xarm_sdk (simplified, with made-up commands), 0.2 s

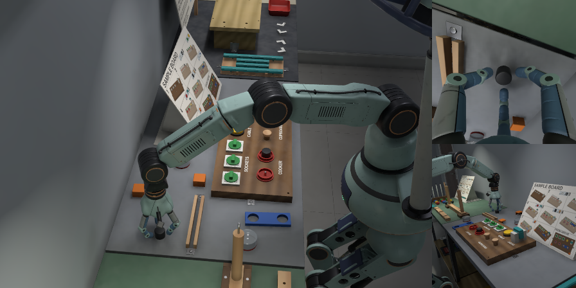R 611 230 783, 0 0 -100, 98 -20 0, 45, tips 0 -30 146, 27 16 146, -26 15 146. Base. Camera 331 1241 1982, 8 -76 -64, -99 -11 0
arm.set_servo_cartesian([611.0, 230.5, 783.3, -179.9, 0.0, 78.2])
arm.set_gripper_position(272)
arm.move_thumb(0.0, -30.5, 146.0)
arm.move_index(27.1, 15.8, 146.0)
arm.move_middle(-26.3, 15.2, 146.2)
base.move(0.0, 0.0, 0.0)

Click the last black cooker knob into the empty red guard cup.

arm.set_servo_cartesian([611.1, 230.5, 776.3, -180.3, -0.4, 78.2])
arm.set_gripper_position(233)
arm.move_thumb(0.0, -27.2, 147.0)
arm.move_index(24.8, 14.3, 147.0)
arm.move_middle(-23.2, 13.7, 147.3)
base.move(-0.1, 0.0, 0.0)
